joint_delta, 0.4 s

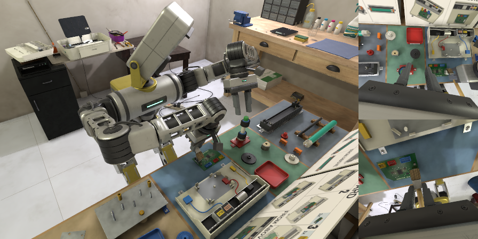R joints 109 9 -91 91 -55 94 85, 328 37 922, -29 1 -96, -2 -100 0, 21. L joints 123 62 -79 123 -75 96 50, 377 211 1038, 45 -12 -88, -26 -97 0, 36. Torso joints 255. Base. Camera 741 -373 1503, -61 49 -62, 61 79 1

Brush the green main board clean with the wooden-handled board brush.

R499459501490501482526479 B500500500
